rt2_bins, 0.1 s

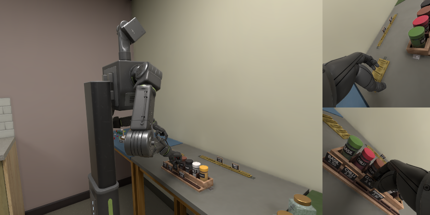R 275 -131 896, 20 0 -98, 98 0 20, 0, tips 13 34 103, 21 44 106, 6 44 105, -8 34 51, -15 29 52. L 372 167 957, 0 0 -100, -87 50 0, 45, tips 13 -10 105, 20 -68 105, 6 -68 106, -9 -34 55, -18 -33 50. Base. Camera -328 -899 1341, 55 83 -11, 83 -56 -3

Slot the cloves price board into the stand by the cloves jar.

0 128 128 128 128 128 128 255 128 128 128 128 128 128 128 128 128 128 128 128 128 128 128 128 128 128 128 128 128 112 128 128 128 128 128 128 128 128 128 128 128 128 128 128 128 128 128 128
